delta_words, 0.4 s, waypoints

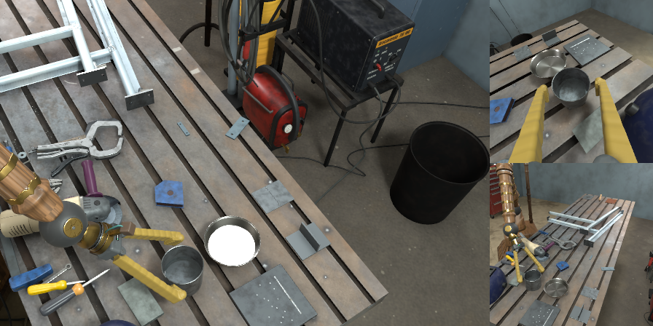R -63 1175 574, 71 70 8, 11 0 -99, 130. Camera 1247, 7 79 61, 100 -9 0

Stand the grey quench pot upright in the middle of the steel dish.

R right 12 down 17 away 1 tipaway 0 close 40
